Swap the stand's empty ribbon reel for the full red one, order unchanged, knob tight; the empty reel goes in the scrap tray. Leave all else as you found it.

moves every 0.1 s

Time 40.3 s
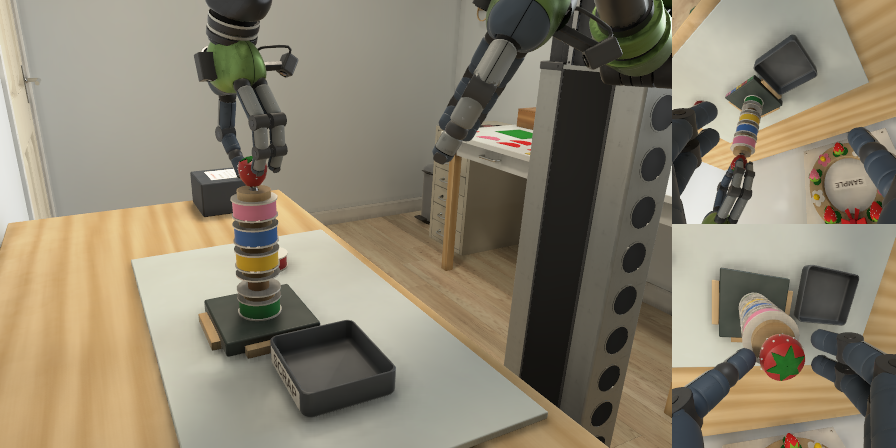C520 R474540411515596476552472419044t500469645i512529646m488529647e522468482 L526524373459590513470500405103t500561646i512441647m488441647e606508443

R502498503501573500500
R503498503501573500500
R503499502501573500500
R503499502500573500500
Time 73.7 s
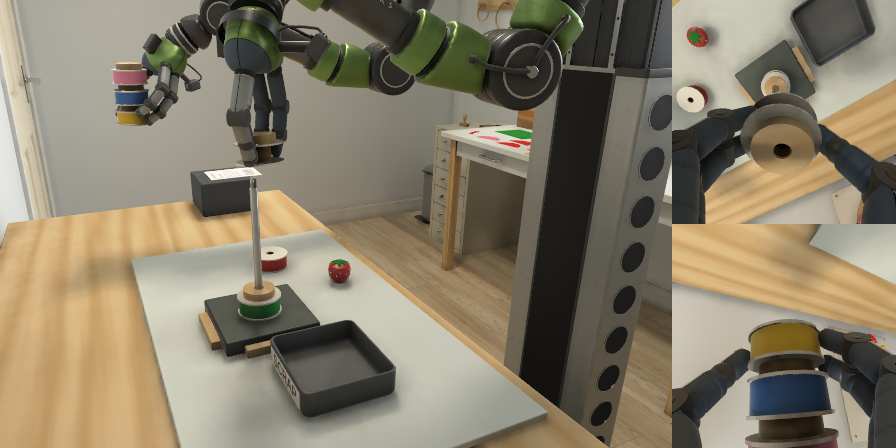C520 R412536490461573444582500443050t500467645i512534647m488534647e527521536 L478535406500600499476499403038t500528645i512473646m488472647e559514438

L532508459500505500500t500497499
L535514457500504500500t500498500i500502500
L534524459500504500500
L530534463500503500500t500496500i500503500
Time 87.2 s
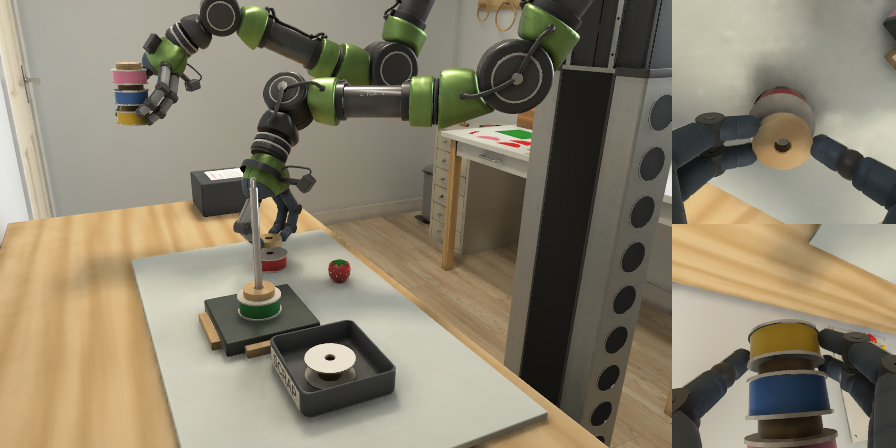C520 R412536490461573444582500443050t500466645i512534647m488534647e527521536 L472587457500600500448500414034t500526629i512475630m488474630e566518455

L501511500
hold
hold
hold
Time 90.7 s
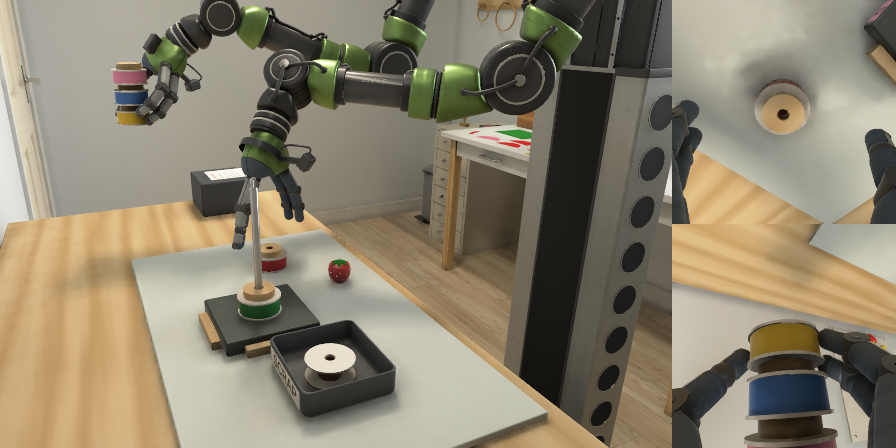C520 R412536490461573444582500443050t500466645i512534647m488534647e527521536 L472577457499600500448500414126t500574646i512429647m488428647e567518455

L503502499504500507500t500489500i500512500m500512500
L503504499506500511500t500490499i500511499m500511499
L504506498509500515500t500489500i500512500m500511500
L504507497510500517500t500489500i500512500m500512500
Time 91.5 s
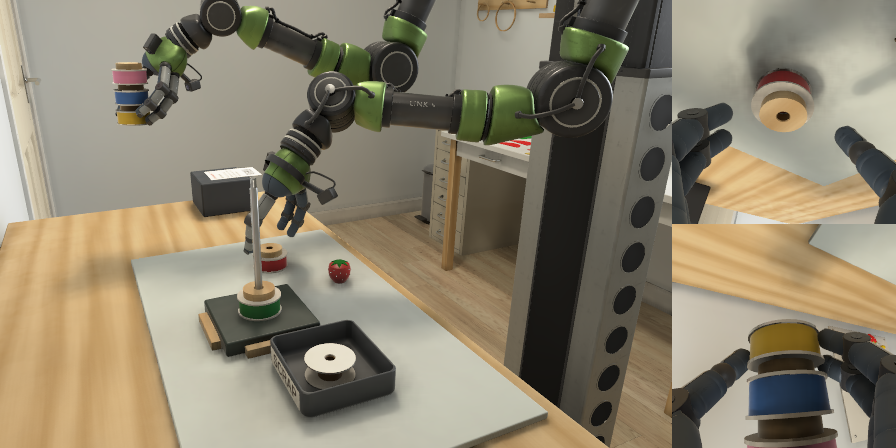C520 R412536490461573444582500443050t500466645i512534647m488534647e527521536 L473582457468593519448500414080t500550646i512453646m488452647e586526449

L502515499506500511500t500492500i500506500m500506500
L502519499504500507500t500498500i500502500m500502500
L502519499i500499500m500501500
L502516500m500499500
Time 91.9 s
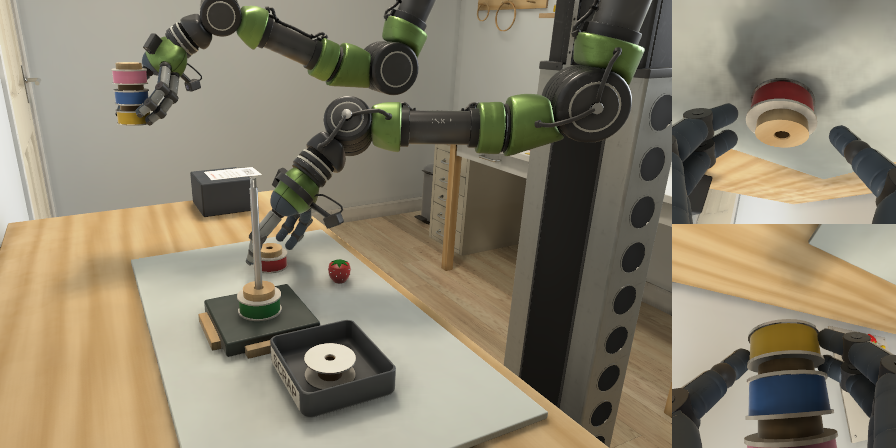C520 R412536490461573444582500443050t500466645i512534647m488534647e527521536 L473588457459588525448500414073t500546646i512456646m488455647e590527448

L501510500i500498500
Lm500499500
hold
hold
Lt500496500i500504500m500504500
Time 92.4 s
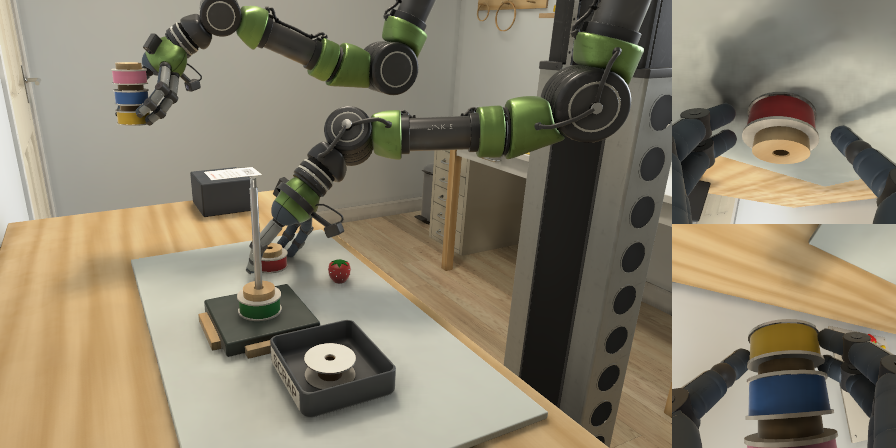C520 R412536490461573444582500443050t500466645i512534647m488534647e527521536 L473590457459588525448500414075t500547646i512454646m488454647e590527448

Lt500489500i500512500m500512500
Lt500488500i500512500m500512500
Lt500489500i500511500m500511500
Lt500496499i500504500m500504500
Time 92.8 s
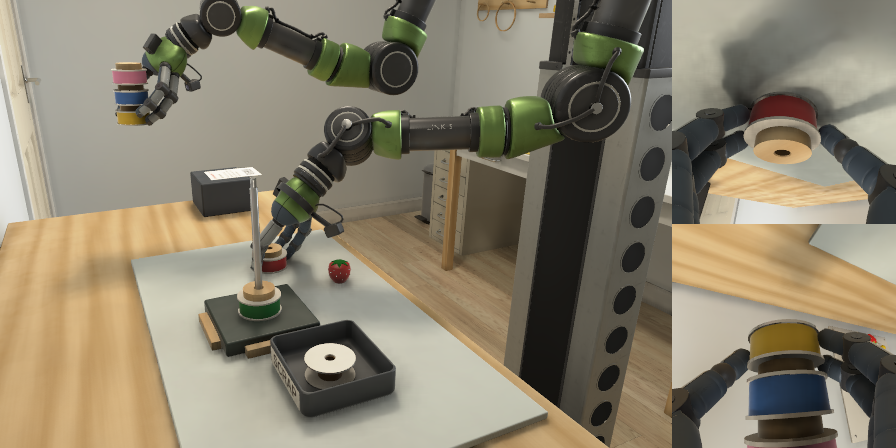C520 R412536490461573444582500443050t500466645i512534647m488534647e527521536 L473590457459588525448500414052t500535646i512466647m488465647e590527448

Lt500490498i500508499m500508499
Lt500484496i500512498m500512498
L501499500t500484496m500513497
L501495500t500484496i500513497m500514497
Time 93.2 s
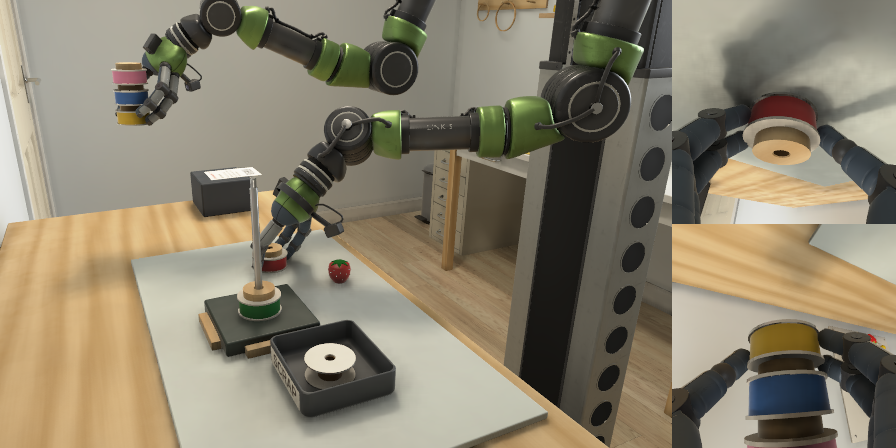C520 R412536490461573444582500443050t500466645i512534647m488534647e527521536 L473590457459588525448500414050t500533645i512466647m488466647e590527448

L501490500t500485497
L501480498t500486497
L502470495500499500500i500512498m500513498
L502460488500497500500
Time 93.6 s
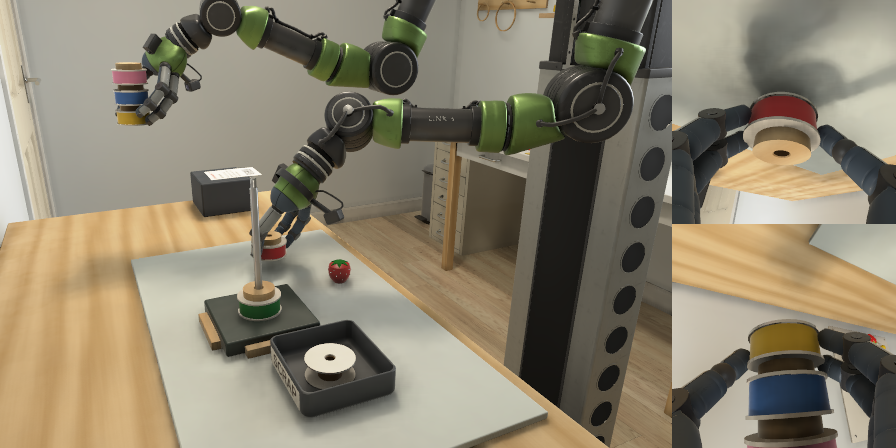C520 R412536490461573444582500443050t500466645i512534647m488534647e527521536 L473583456459588524449500414049t500533645i512467646m488466647e591527448

L502452482500496500500t500487497i500511498
L502447477500496500500
L502444475500495500500
L502443474500495500500
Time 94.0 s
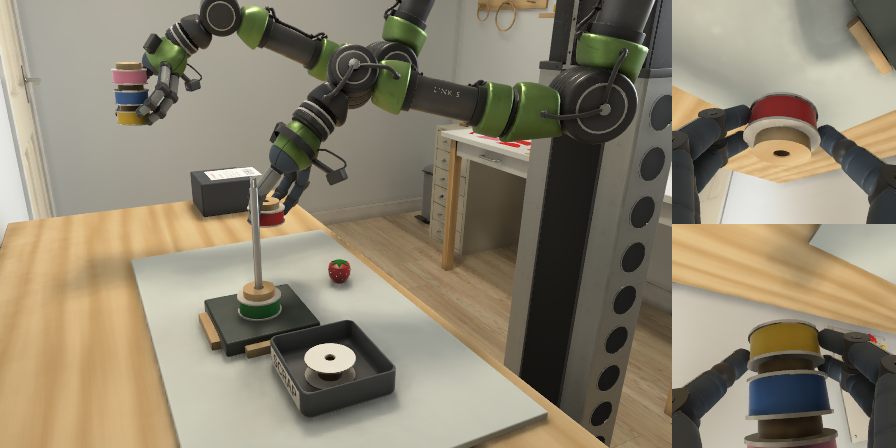C520 R412536490461573444582500443050t500466645i512534647m488534647e527521536 L473565448457588522454500411050t500534645i512467646m488466647e591527447

L502443474500495500500
L502444473500495500500
L503446470500494500500
L503451465500493500500
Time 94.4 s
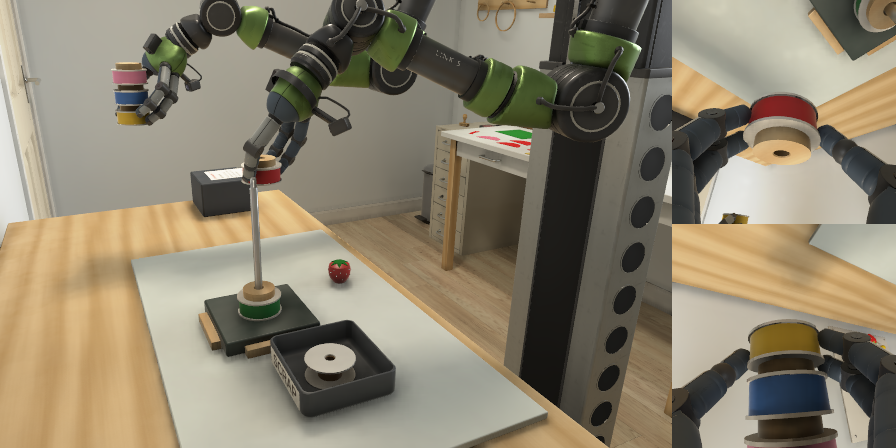C520 R412536490461573444582500443050t500466645i512534647m488534647e527521536 L474546438456588519459500409050t500534645i512467646m488466647e588526446

L503458458500491500500
L503469451500490500500
L503479447500490500500
L504489450500490500500
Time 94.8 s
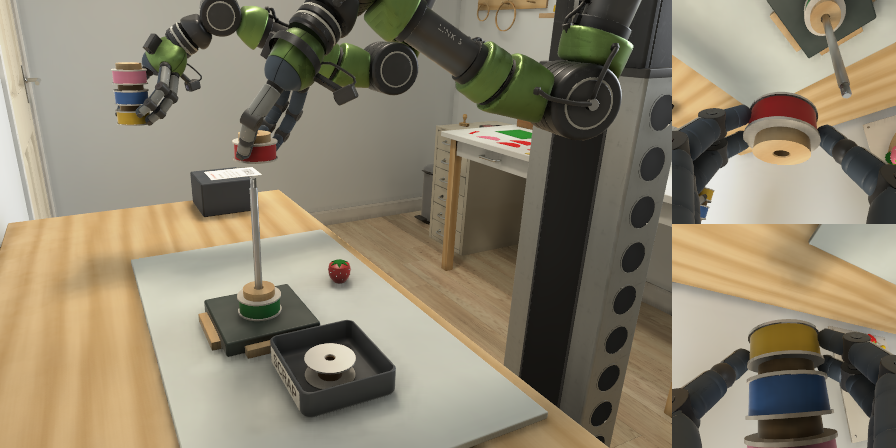C520 R412536490461573444582500443050t500466645i512534647m488534647e527521536 L474536421454588515470500405050t500534645i512467646m488466647e582525443

L504495458500491500500
L503499469
L502500480499496500500
L501500490
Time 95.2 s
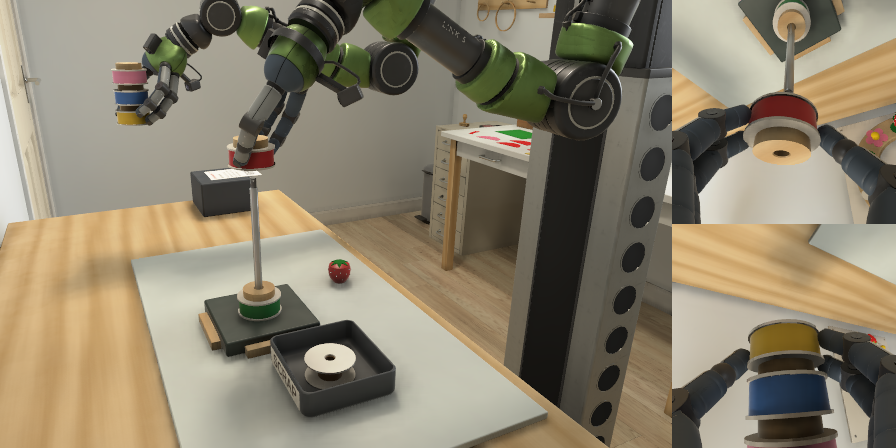C520 R412536490461573444582500443050t500466645i512534647m488534647e527521536 L475536411453588511477500403050t500534645i512467646m488466647e581524440

hold
hold
hold
L502503500501500499500
L502508500
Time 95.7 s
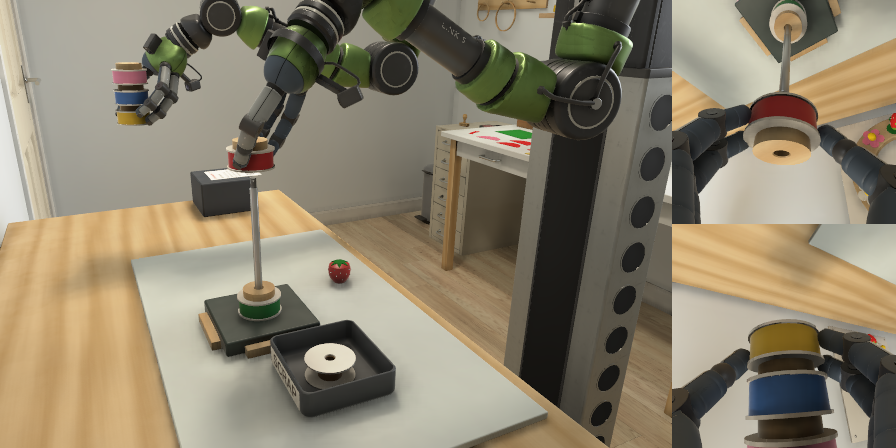C520 R412536490461573444582500443050t500466645i512534647m488534647e527521536 L475536410454588511477500403050t500534645i512467646m488466647e581524440

L501512500
L501513501501500500500
L501513501
L502513501
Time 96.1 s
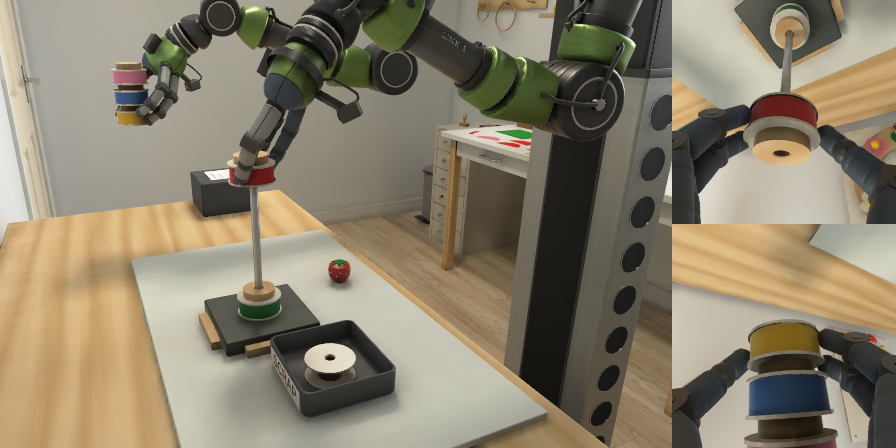C520 R412536490461573444582500443050t500466645i512534647m488534647e527521536 L475540410454588512477501403050t500534645i512467646m488466647e582525440

L502514500
L502515500
L501516500
L501517500
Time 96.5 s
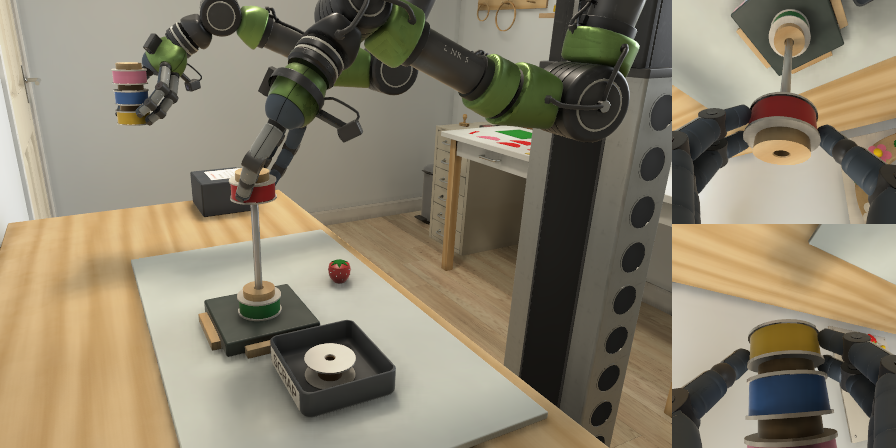C520 R412536490461573444582500443050t500466645i512534647m488534647e527521536 L475546410454588512477502403050t500534645i512467646m488466647e584525440

L501522500
L501528500
L501532500
L501534501
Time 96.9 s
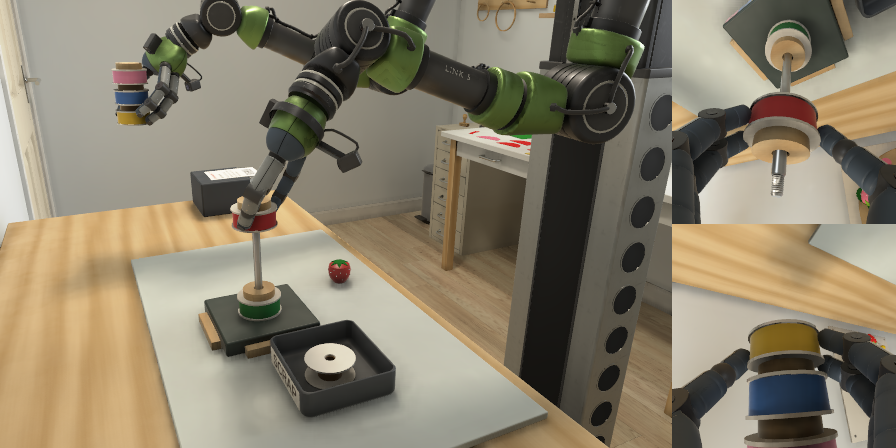C520 R412536490461573444582500443050t500466645i512534647m488534647e527521536 L475555410454588512477502403050t500534645i512467646m488466647e586526441

L501534501
L501534500
L502533500
L502533500
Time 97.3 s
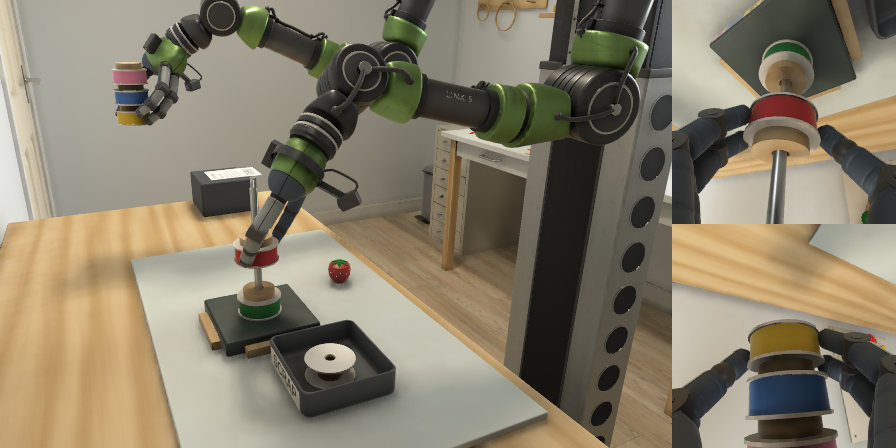C520 R412536490461573444582500443050t500466645i512534647m488534647e527521536 L475568410454588512477502403050t500534645i512467646m488466647e588526441

L501528501
L501522500
L501515500
L501510500
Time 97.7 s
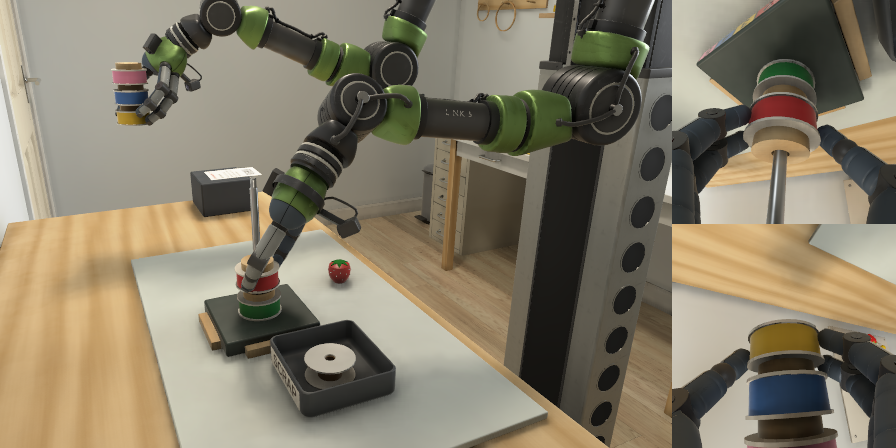C520 R412536490461573444582500443050t500466645i512534647m488534647e527521536 L475576410454588512477502403050t500534645i512467646m488466647e589526441

hold
L501502500
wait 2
Lt500490499i500509499m500510498
L501499500t500497500i500503500m500503500
Lt500501500i500499500m500499500
Lt500502500i500498500m500498500
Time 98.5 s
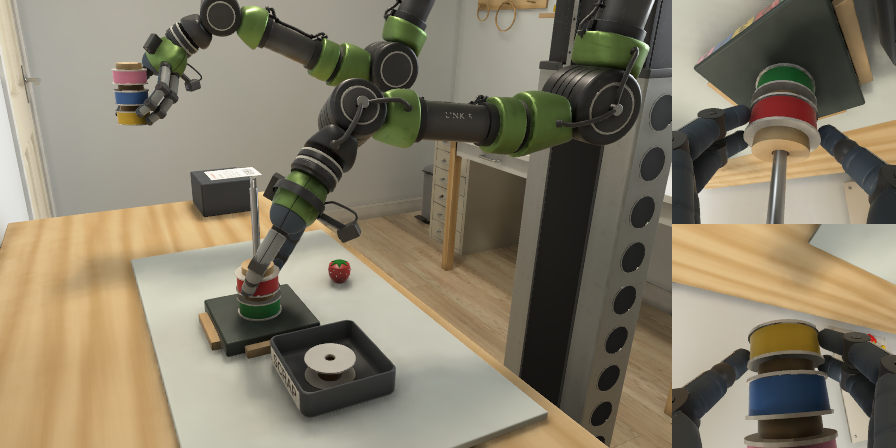C520 R412536490461573444582500443050t500466645i512534647m488534647e527521536 L475577410454588512477502403052t500535645i512466647m488465647e589526441

R504499497500499500500 L502499500t500503500i500497500m500497500
R507499493500498500500 L503498500t500504500i500496500m500496500
R513499486500497500500 L508497499t500511500i500489500m500490500
R518498479500495500500 L514494497
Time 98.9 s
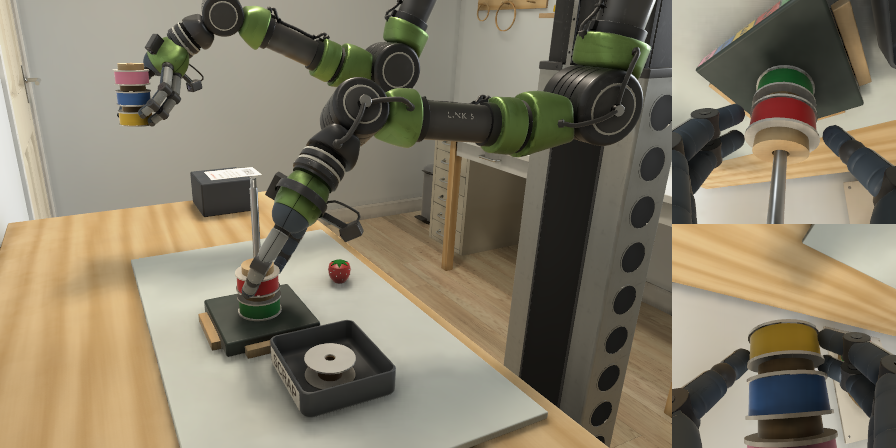C520 R413536488462573443583500444050t500466645i512534647m488534647e528521535 L475577410454588512477502403061t500540645i512461647m488461647e589527441

R525498471500493500500 L524491495
R531498463500491500500 L532488493i500497500
R536499457500490500500 L538485492
R538499454500489500500 L539481492
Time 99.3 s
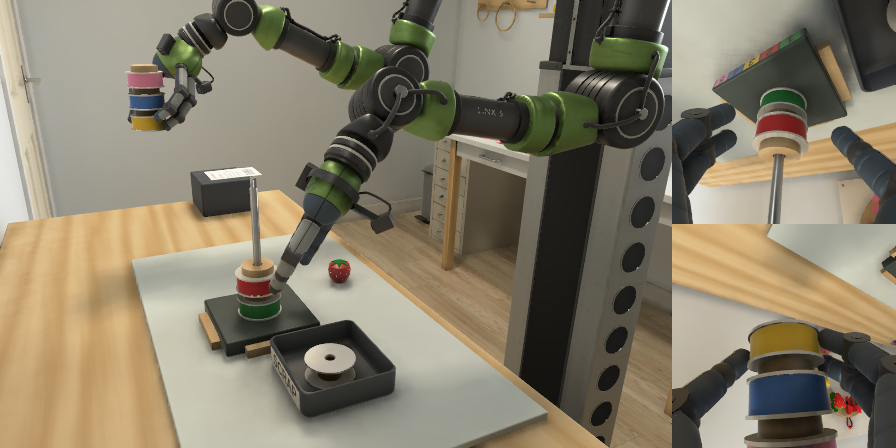C520 R425536474469573440589500454050t500466645i512534647m488534647e532522534 L486572408454588512477502403075t500547645i512454647m488455647e598528443

R539499452500489500500 L540473491
R539499452500489500500 L540466490500500499500
R539499452500489500500m500489498 L541462482
R539499452499488500500 L541462474500501499500
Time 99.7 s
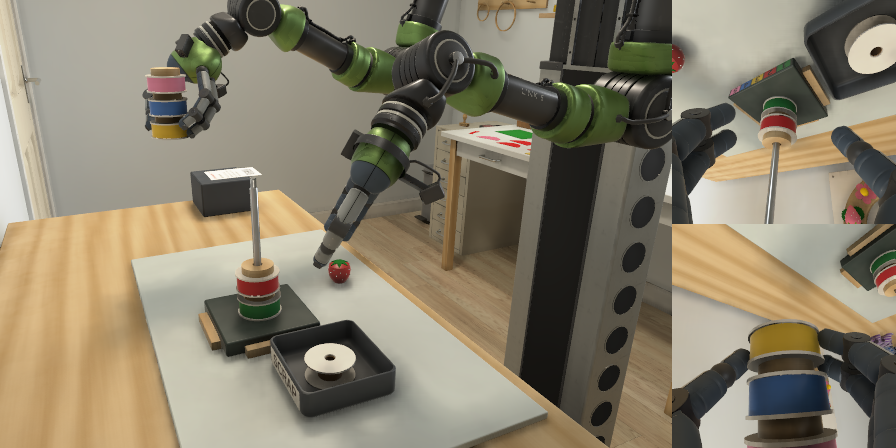C520 R438536457476574436594500466050t500466645i512534647m488534647e536523531 L500561403454588512477502403075t500547645i512454647m488454647e607529446

R540499452499488500500 L541466465499502499500
R540499452500488500500 L541470459499503498500
R540499452500489500500 L541474455499503498500
R539499452500489500500 L540476453499503498500
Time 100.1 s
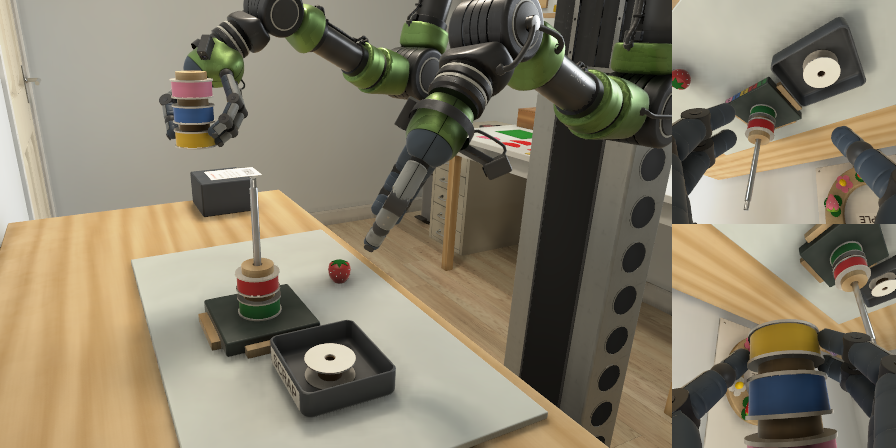C520 R451536440485573434598500479050t500466645i512534647m488534647e539523527 L514551389456589513474501403075t500547645i512454647m488454647e609529447

R539499452499489499500 L538479455498503499500
R538499452499488499500 L534481460498503499500
R537499454500489500500 L527486470
R535499457500489500500 L518489480499501499500
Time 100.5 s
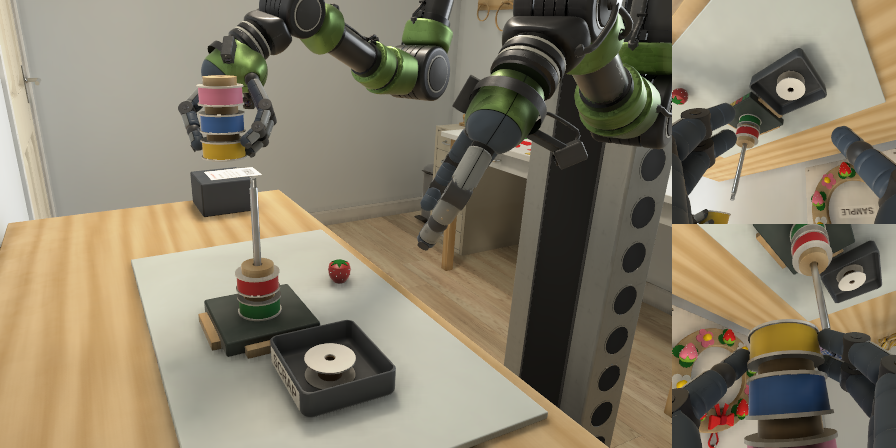C520 R463536425494573432600500490050t500466645i512534647m488534647e540522521 L524545376457590513471500404075t500547645i512454647m488454647e607529444

R531499464500491500500 L510494490
R525499471499493500500
R518498480499495500500
R512498487
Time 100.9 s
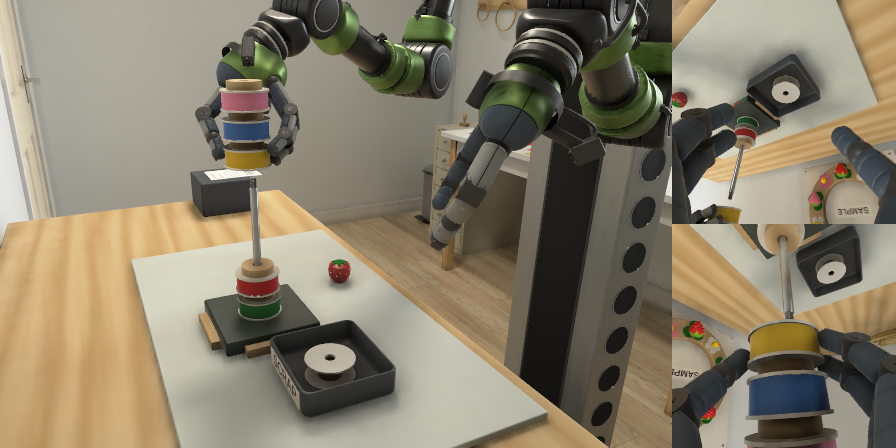C520 R472536413500573432600500500050t500466645i512534647m488534647e541521517 L526544373458590513471500404075t500547645i512454647m488454647e606529443

R507498494500498500500
L500499501
hold
hold
hold
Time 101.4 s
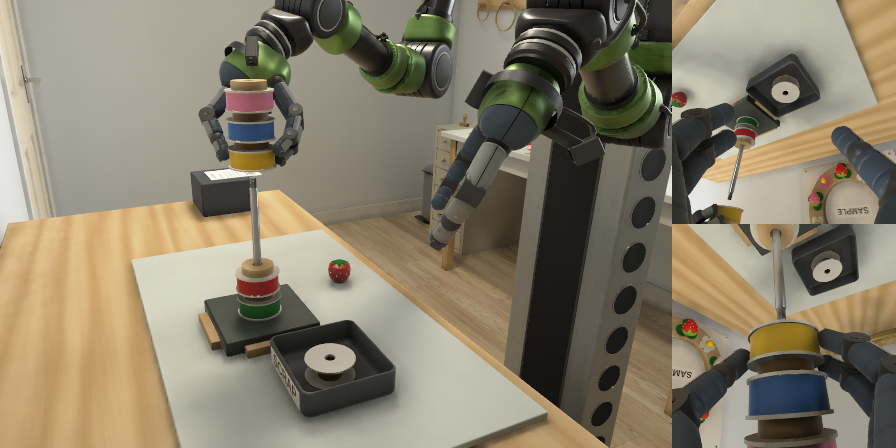C520 R474536412501573432600500501050t500466645i512534647m488534647e541520516 L526544373458590513471500404075t500547645i512454647m488454647e606529443

hold
hold
R500499502 L501499502
R499499503 L500499503
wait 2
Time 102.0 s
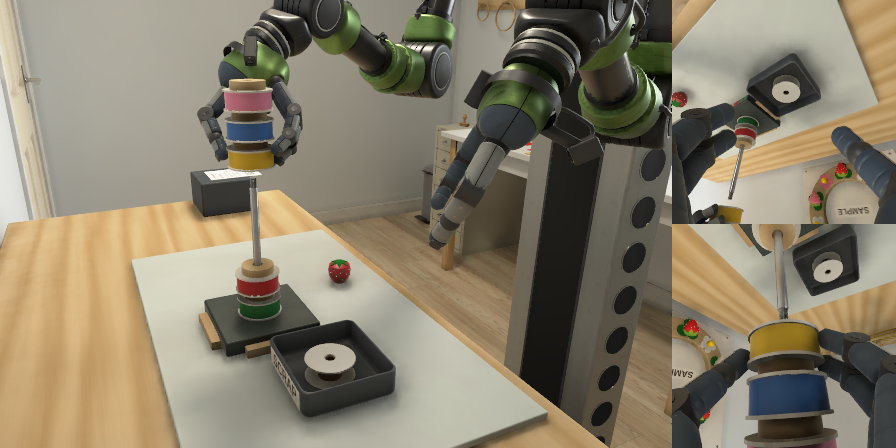C520 R473536412501573432600500501050t500466645i512534647m488534647e540520516 L526544374458590513471500404075t500547645i512454647m488454647e606529443

R501499502
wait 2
R502503501501500500500
R503507501
R503512501 L501499501
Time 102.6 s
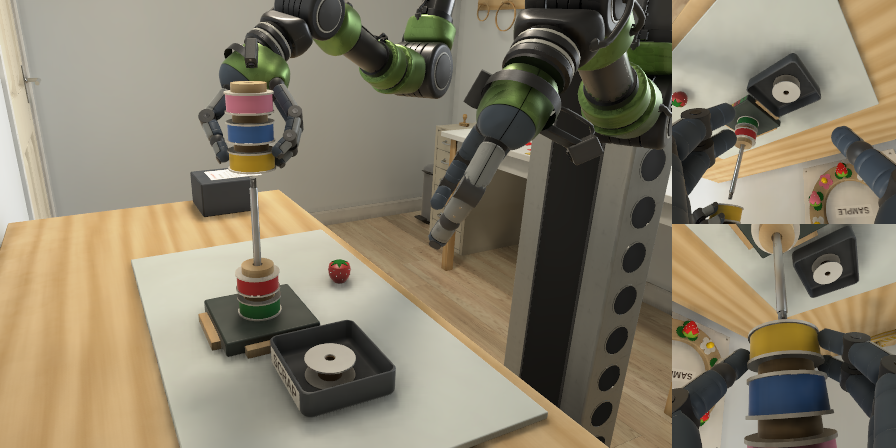C520 R474537412501574433600500501050t500466645i512534647m488534647e541521516 L526544374458590513471500404075t500547645i512454647m488454647e606529443

R502514501501500500500
R501514501
R500514501
R500514502
